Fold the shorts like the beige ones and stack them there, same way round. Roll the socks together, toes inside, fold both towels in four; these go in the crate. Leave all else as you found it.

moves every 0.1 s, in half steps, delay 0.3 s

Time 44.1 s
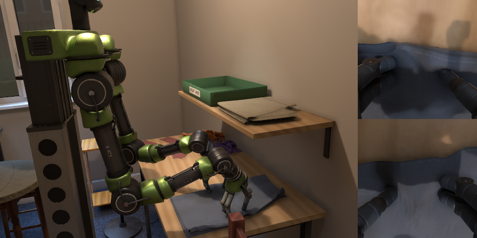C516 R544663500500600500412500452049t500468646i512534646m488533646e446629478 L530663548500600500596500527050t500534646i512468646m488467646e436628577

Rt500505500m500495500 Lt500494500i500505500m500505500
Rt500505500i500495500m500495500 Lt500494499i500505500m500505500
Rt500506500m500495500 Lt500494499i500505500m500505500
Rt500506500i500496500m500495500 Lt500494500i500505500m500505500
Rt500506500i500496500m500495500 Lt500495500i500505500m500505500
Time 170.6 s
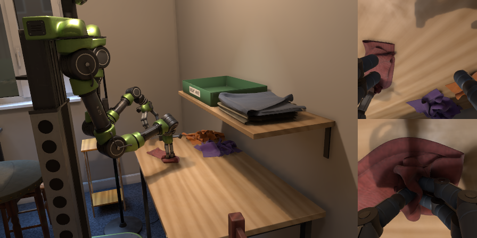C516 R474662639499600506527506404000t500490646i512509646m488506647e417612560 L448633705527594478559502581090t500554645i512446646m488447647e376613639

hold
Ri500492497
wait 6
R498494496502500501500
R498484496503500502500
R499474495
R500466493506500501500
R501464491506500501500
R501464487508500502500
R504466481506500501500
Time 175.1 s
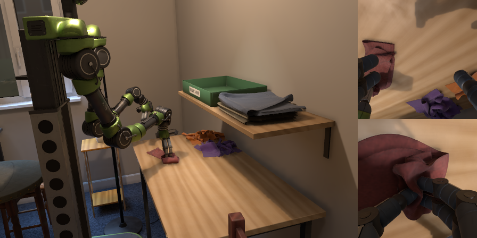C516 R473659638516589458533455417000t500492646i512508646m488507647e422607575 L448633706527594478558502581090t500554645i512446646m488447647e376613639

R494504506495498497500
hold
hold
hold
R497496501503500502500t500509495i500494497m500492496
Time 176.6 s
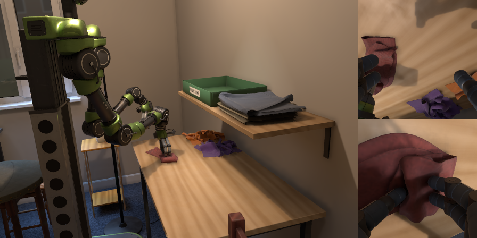C516 R470660644518590460537456418027t500477645i512521647m488521647e422605579 L448633706527594478559502581090t500554645i512446646m488447647e376613639

R497496501t500501500
Rm500498499
Rt500505499i500497500m500496499
Rt500508497i500494498m500493498
Ri500495499
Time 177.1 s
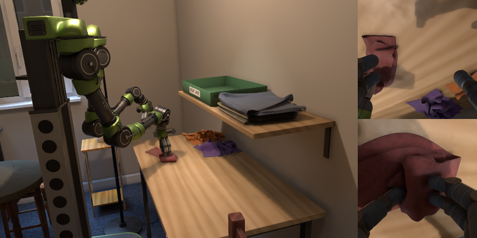C516 R470660645515593468538464415029t500476646i512522646m488521647e421607576 L448633706527594478558502581090t500554645i512446646m488447647e376613639

Rt500498501i500502501m500503501
hold
R499500497
hold
Rm500501500
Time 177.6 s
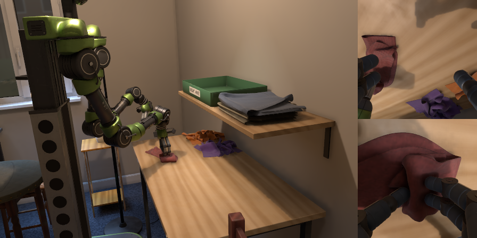C516 R470660645515593468538464415020t500481644i512519646m488517646e421607576 L448633706527594478558502581090t500554645i512446646m488447647e376613639

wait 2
R496490502507500504500
R496478507513500505500
R495470509518500508500
R494466506521500508500
R497466501520500509500
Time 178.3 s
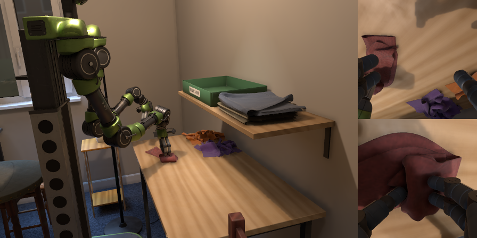C516 R470659645514594469539467414026t500478646i512521647m488521647e421607576 L448633706527594478558502581090t500554645i512446646m488447647e376613639

R500464496517500507500
R505466487513500505500
R508468479511500504500
R511472469510500503500
R514474464509500505500
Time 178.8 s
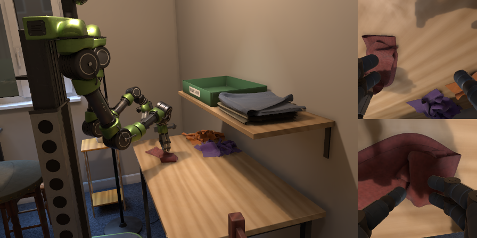C516 R469652646508598483540481410026t500478646i512521647m488521647e421608572 L448633706527594478559502581090t500554645i512446646m488447647e376613639

R516478461507500504500
R513482461507500504500
R509488473
R504494486
hold
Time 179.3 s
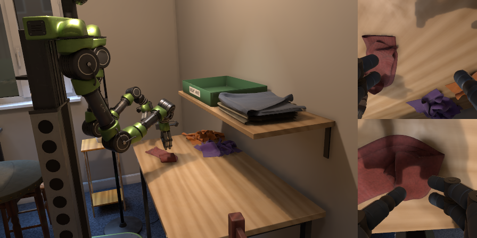C516 R472647640505599489541488409026t500478646i512521647m488521647e421609568 L448633706527594478559502581090t500554645i512446646m488447647e376613639

hold
hold
R501504494506504501500t500493500i500507500m500507500
R502508489512510503500
R503514483518516506500
R503518483520520505500
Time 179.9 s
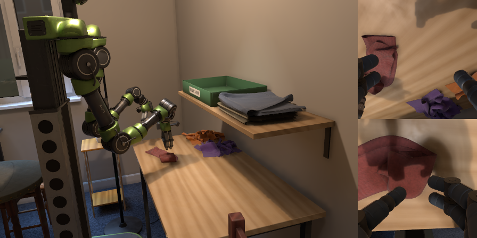C516 R473646638504600491541490409027t500478646i512521647m488521647e421610566 L448633706527594478558502581090t500554645i512446646m488447647e376613639

R503522483524522507500
R503528483525524508500
R502530485527524509500
R503532488526524506500
R501534491519518504500
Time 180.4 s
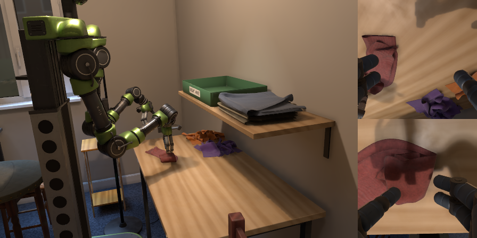C516 R474649635499600505529505404040t500471646i512528647m488528647e418612560 L448633705527594478559502581090t500554645i512446646m488447647e376613639

R499538495511510502500
R498538499504504500500
R498536499
R498532499
R498528499
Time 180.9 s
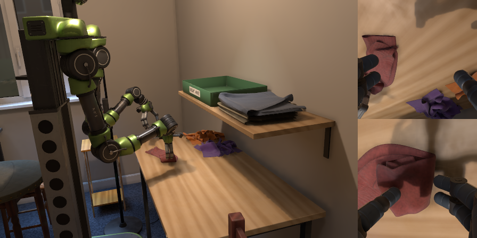C516 R474657634497598519516519403040t500471646i512528647m488528647e412614553 L448633705527594478558502581090t500554645i512446646m488447647e376613639

R498520499
hold
hold
hold
Rt500506500i500495500m500495500
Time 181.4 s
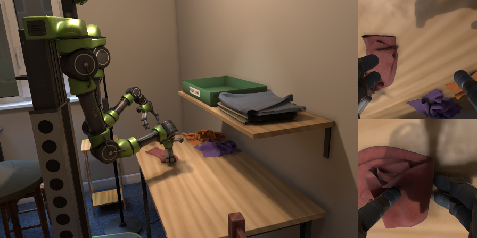C516 R474663634497598520515520403040t500471646i512528647m488528647e411614552 L448633705527594478559502581090t500554645i512446646m488447647e376613639

R499504502
R498504503i500495500m500495500
R497502505t500506500i500495500m500495500
R497502505t500506500i500495500m500495500
R498502503t500506500i500495500m500495500
R498504503t500506499i500495500m500495500
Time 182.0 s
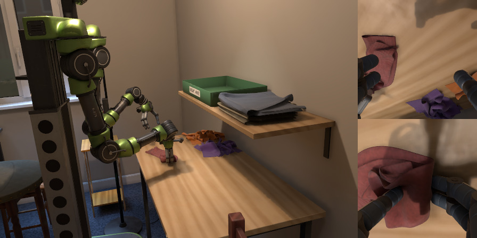C516 R474663634497598520515520403032t500474646i512523647m488523647e411614552 L448633705527594478558502581090t500554645i512446646m488447647e376613639

R498504503t500507499i500495500m500495500
R498504503t500501500i500495500m500495500
R496504502i500494500m500495500
R496506502i500494500m500495500
R498506503i500494500m500494500
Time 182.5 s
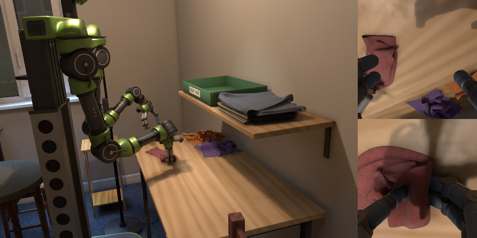C516 R474663636497598520515520403020t500480646i512517647m488517647e412614553 L448633706527594478558502581090t500554645i512446646m488447647e376613639

R497506505i500494500m500494500
R497506505i500493500m500494500
Ri500493499m500494499
Ri500493499m500493499
Ri500492499m500493499
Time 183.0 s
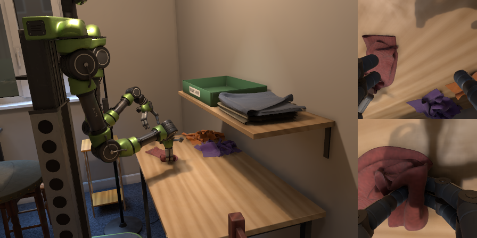C516 R474663637497598520515520403013t500480646i512511647m488510647e412614553 L448633705527594478559502581090t500554645i512446646m488447647e376613639

hold
Rt500504499i500496498m500497498
Rt500509497i500494496m500494497
Rt500514496i500491495m500491496
Rt500513496m500491496
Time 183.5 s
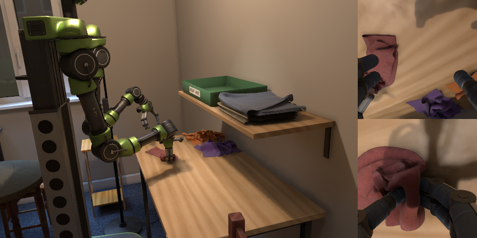C516 R474663637497598520515520403009t500479646i512504648m488505647e412614554 L448633705527594478559502581090t500554645i512446646m488447647e376613639

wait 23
R499500490497498501500
R502496485496496500500
R504492477494494499500
R508488475492492498500
R510484471492490498500
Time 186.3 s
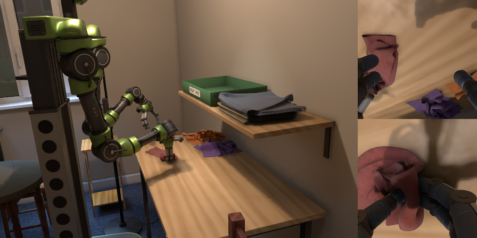C516 R474663637497598520516520403006t500481645i512503647m488504647e412614554 L448633705527594478558502581090t500554645i512446646m488447647e376613639

R511480469491490499500
R513478466491490499500
R514476464490490497500
R517476463490490497500
R516478465490490497500
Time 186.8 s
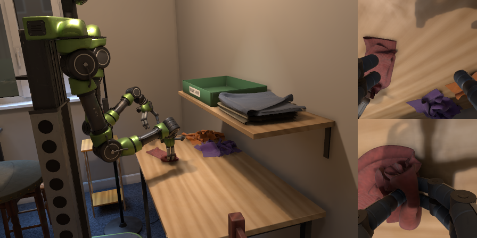C516 R476660631497599515522515404005t500481645i512503647m488504647e413613554 L448633705527594478559502581090t500554645i512446646m488447647e376613639

R515476467489490498500
R511476469488488497500
R508476475484488495500
R507476481481488493500
R504476486477488491500
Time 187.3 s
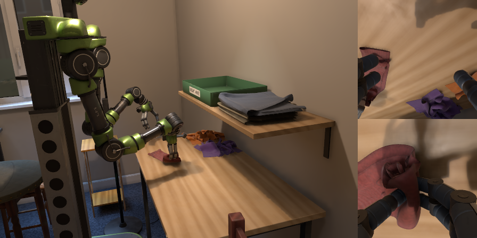C516 R480656624498600507529508405005t500481645i512503647m488504647e416613554 L448633705527594478558502581090t500554645i512446646m488447647e376613639

R502476489477488491500
R501478491479490492500
R500480493483490493500
R500486496489494496500
hold
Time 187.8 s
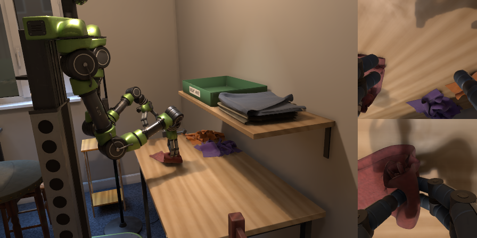C516 R481651620503600493538492408005t500482645i512503647m488504647e418612557 L448633705527594478558502581090t500554645i512446646m488447647e376613639

hold
hold
hold
R495498504496496495500
R494500510492492493500
R491500516488490488500
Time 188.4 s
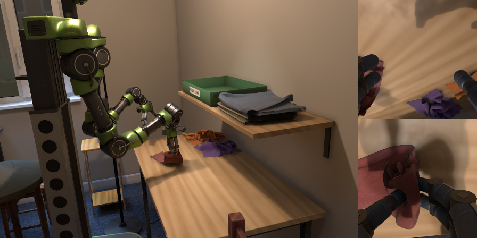C516 R482649619506599486541485410005t500482645i512503647m488504647e420612559 L448633705527594478558502581090t500554645i512446646m488447647e376613639

R489502519486488487500
R488502521483486485500
R486502524483484485500
R485504526482484483500
R482506527481486482500
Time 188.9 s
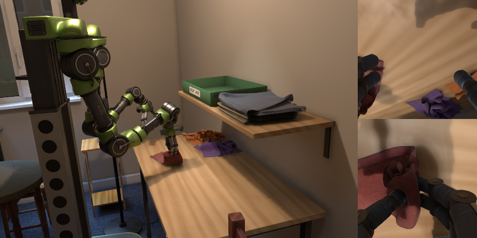C516 R481649622513597480545476414005t500482645i512503647m488504647e419611561 L448633706527594478558502581090t500554645i512446646m488447647e376613639

R481510528479486481500
R479512527477486480500
R478514529477486480500
R477516528477486480500
R477518528476488481500
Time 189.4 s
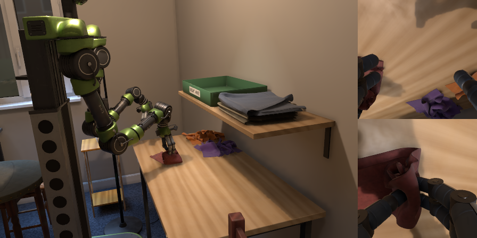C516 R478650627528590468550458424005t500482645i512504647m488504647e418611565 L448633706527594478558502581090t500554645i512446646m488447647e376613639

R477520528476490481500
R478522526478492482500
R479524525479492481500
R478524522480494483500
R481520521481496484500
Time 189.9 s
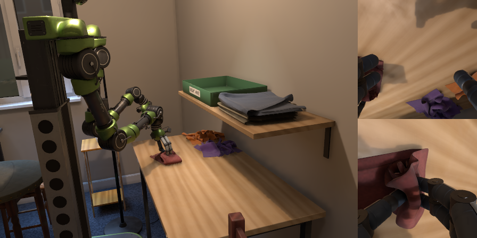C516 R474654634544578456548438438005t500482645i512504647m488504647e416609571 L448633706527594478558502581090t500554645i512446646m488447647e376613639

R482520519483498485500
R484518516486500487500
R488512509491500492500
hold
hold
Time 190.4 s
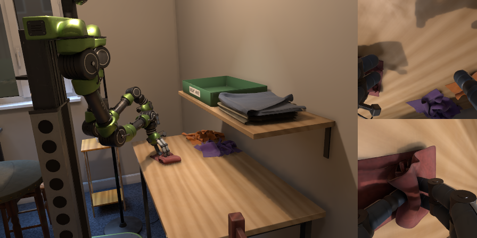C516 R470659638554565447542424450005t500482645i512504647m488504647e415607578 L448633706527594478558502581090t500554645i512446646m488447647e376613639

hold
hold
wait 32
R497496501504502505500m500492496
R495494504506504510500t500506498i500498498m500499498
R493492508508506514500t500500499i500510499m500510499
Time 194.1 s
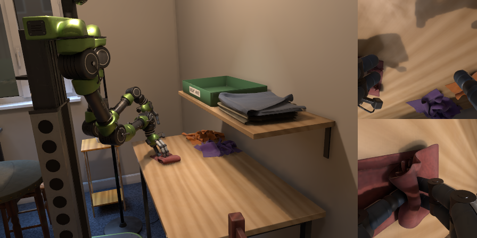C516 R469660639556562445540422452005t500482645i512504647m488504647e414606581 L448633706527594478558502581090t500554645i512446646m488447647e376613639

R493492508509508517500t500496501i500516500m500516500
R492492507511506518500t500495501i500516500m500516500
R493492505512506516500i500512500
R494492503514504515500i500505500m500504500
R495494504515502514500i500501500
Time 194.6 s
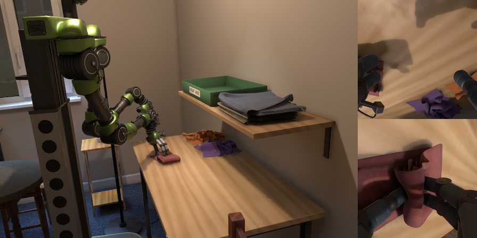C516 R468659641548569446544428447017t500480645i512514647m488515646e416606581 L448633706527594478558502581090t500554645i512446646m488447647e376613639

R495494504517500515500
R495494504517500515500
R495494501517500515500
R495494501516500512500
R497496501511500509500
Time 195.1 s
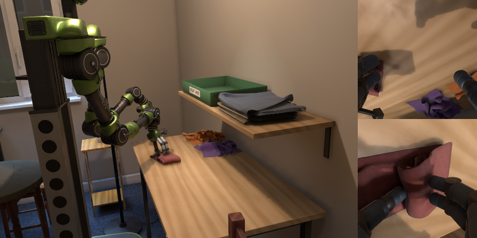C516 R467658642539579453551439439027t500478646i512521647m488521646e417606580 L448633706527594478559502581090t500554645i512446646m488447647e376613639

hold
hold
hold
R495490501507500504500
R493482505513500510500
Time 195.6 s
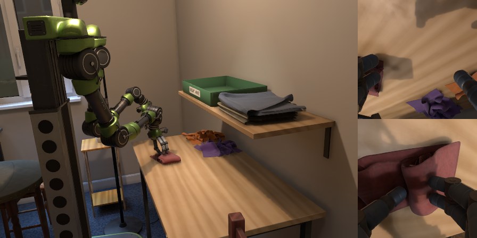C516 R466657643533586460555449434027t500478646i512521647m488521646e418607577 L448633706527594478558502581090t500554645i512446646m488447647e376613639

R492474507519500516500
R493472505524500519500
R497468501526500520500
R500466496524500519500
R507466488521500519500
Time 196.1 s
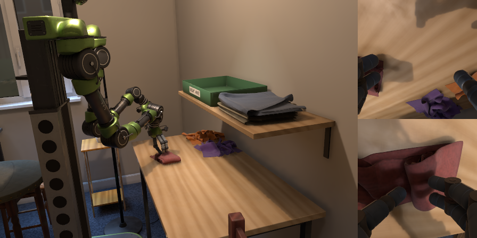C516 R465655644527590467558457431027t500478646i512521647m488521646e418607576 L448633706527594478558502581090t500554645i512446646m488447647e376613639

R512466479519500518500
R521468473519500516500
R524470467515500514500
R526474467515500511500
R524478467511500509500
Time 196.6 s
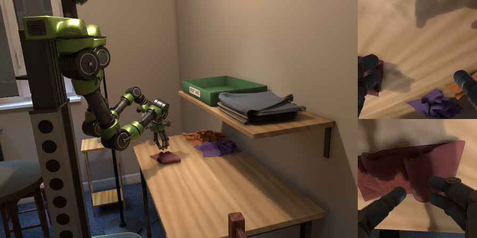C516 R466648643514598483563478425027t500478646i512521647m488521646e420609571 L448633706527594478559502581090t500554645i512446646m488447647e376613639

R517486475508500507500
hold
hold
hold
hold
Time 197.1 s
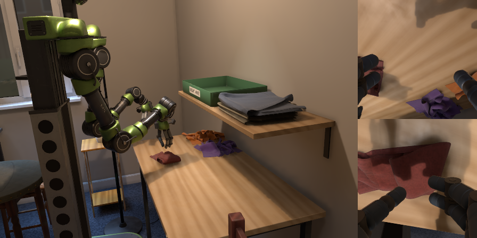C516 R471643637507599492564490424027t500478646i512521647m488521646e422609567 L448633706527594478559502581090t500554645i512446646m488447647e376613639

R503504490505506503500t500492500i500508500m500508500
R509510480512510507500t500490500i500510500m500510500
R515518470519516511500
R517522466522518513500
R517526466523520516500
R515530470523522516500
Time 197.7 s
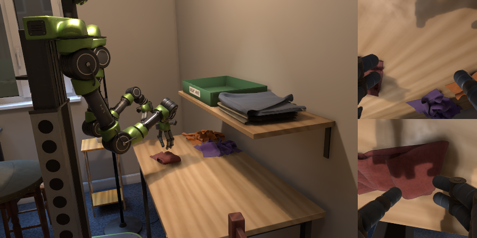C516 R472645635503600496561495421041t500470646i512528647m488528646e422610566 L448633706527594478559502581090t500554645i512446646m488447647e376613639

R511534477521520515500
R506538485521518512500
R502540492
R500540496
R499540497
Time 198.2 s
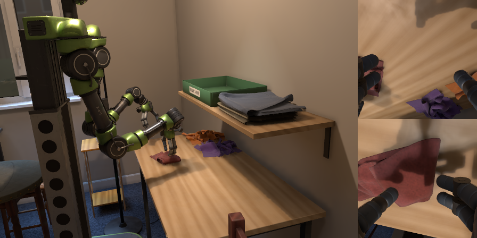C516 R475651630493599513548515414047t500468646i512531647m488531646e419612558 L448633705527594478558502581090t500554645i512446646m488447647e376613639

R498540499
R498536499500500500500
R498532499
R498520499
hold
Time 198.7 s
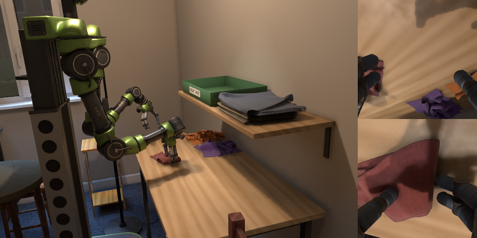C516 R476660629491598517545520413047t500468646i512531647m488531646e417613555 L448633706527594478558502581090t500554645i512446646m488447647e376613639

hold
hold
R497504501t500505500i500495500m500495500
R496504502
R495504504t500505500i500495500
Rt500505500i500495500m500495500
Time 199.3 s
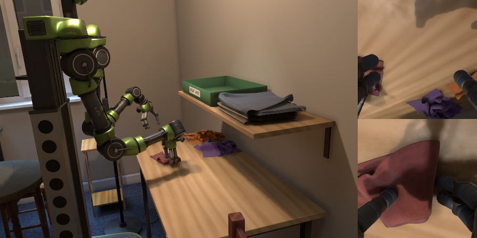C516 R476663629491598518545520413047t500468645i512531647m488531646e417613555 L448633705527594478558502581090t500554645i512446646m488447647e376613639

R496506502t500505500i500495500m500495500
R496506502t500505500i500495500
R495506504t500499500i500495500m500495500
R494508503t500499500i500495500m500495500
R494508503i500495500
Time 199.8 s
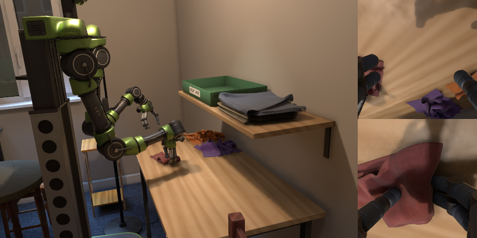C516 R475663631491598518545521413035t500472645i512524647m488524646e418612556 L448633705527594478558502581090t500554645i512446646m488447647e376613639

R494508503i500494500m500495500
R495508504i500494500m500495500
R494508506i500494500m500495500
R493508505i500494500m500495500
R493508505i500494500m500495500
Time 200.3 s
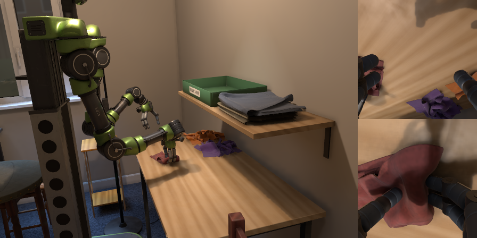C516 R475663631491598518545521413028t500473645i512518647m488518647e417612556 L448633705527594478559502581090t500554645i512446646m488447647e376613639

R493508505i500493500m500494500
Ri500493499m500494500
R494508503i500493499m500494499
Ri500493499m500493499
Rt500499501i500493499m500493499
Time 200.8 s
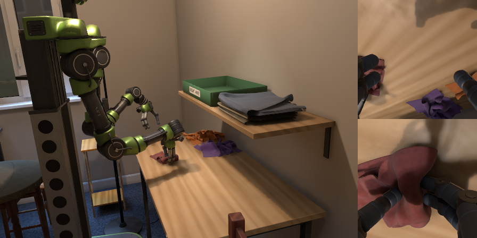C516 R474663633491598519545521413022t500473645i512510648m488513647e418612556 L448633705527594478559502581090t500554645i512446646m488447647e376613639

Rt500499501
Ri500495500m500494500
Rm500494500
Ri500498499m500498499
Rt500506499i500495497m500495497
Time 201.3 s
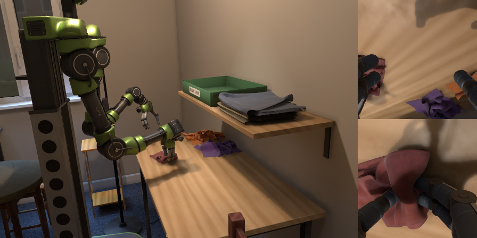C516 R474663633491598519545521413017t500471645i512504647m488506647e418612556 L448633705527594478558502581090t500554645i512446646m488447647e376613639

Rt500510498i500492496m500493496
Rt500512497i500490496m500491496
hold
hold
Ri500493496
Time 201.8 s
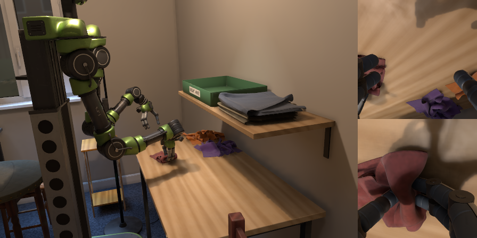C516 R474663633491598519545521413012t500473645i512501646m488502646e417612556 L448633705527594478558502581090t500554645i512446646m488447647e376613639

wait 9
R498508496
R502502492497498498500
R505494487493496496500
R508488482491492495500
R510482478490492494500
R513476478490492494500
R515472474489492491500
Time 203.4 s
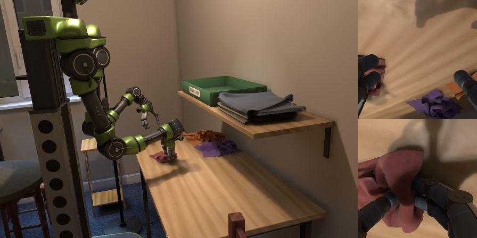C516 R474662632491598517546519413009t500474644i512500646m488500645e418612556 L448633706527594478558502581090t500554645i512446646m488447647e376613639

R514468476488492488500
R513466478487492486500t500509498
R508464486484492484500i500493497
R502462492481492482500
R497464498475492479500
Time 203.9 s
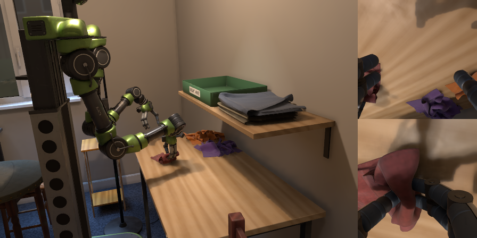C516 R478657627497600509552510415008t500475644i512500646m488500645e419612557 L448633705527594478559502581090t500554645i512446646m488447647e376613639

R495468501475490476500i500492496
R488476509473490475500
R483484518474490473500
R475492527474490473500
R473496535475490472500
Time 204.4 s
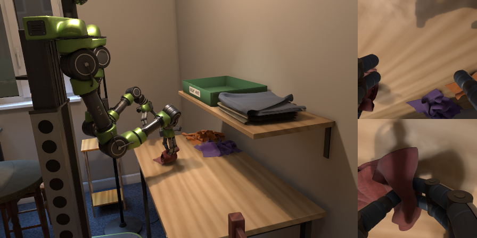C516 R478650626512599494558488419008t500476644i512500646m488501646e419612559 L448633706527594478558502581090t500554645i512446646m488447647e376613639

R469502537474490473500
R469506537473490475500
R469512533472492477500
R469516533472492477500
R470520531475494476500
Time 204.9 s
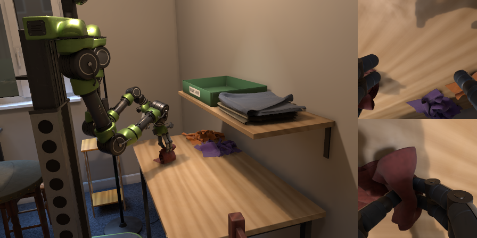C516 R474649632532592476558461429008t500476644i512500646m488501646e416611565 L448633706527594478558502581090t500554645i512446646m488447647e376613639

R472522528476494477500
R475522527478494478500
R476524525479494481500
R478524522481496482500
R479524520482498483500t500508498
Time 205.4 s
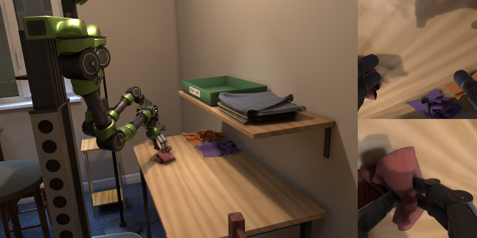C516 R468653639549578461553438442007t500476644i512500646m488501646e414609572 L448633706527594478558502581090t500554645i512446646m488447647e376613639

R481522517483500485500
R482520515486500487500
R488512509m500493497
hold
hold
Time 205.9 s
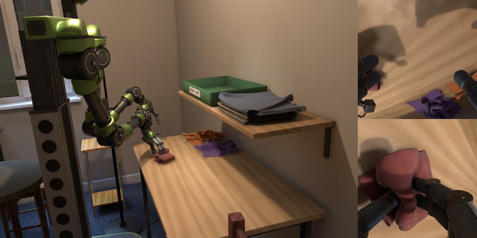C516 R464657643559565451544424453008t500476644i512500646m488501646e412607579 L448633706527594478558502581090t500554645i512446646m488447647e376613639

R499500497500500500500
hold
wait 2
R496498502505500503500i500494497m500496497
R494494503508500507500t500504500i500506500m500506500
R493492505511500509500t500500501i500519500m500518500
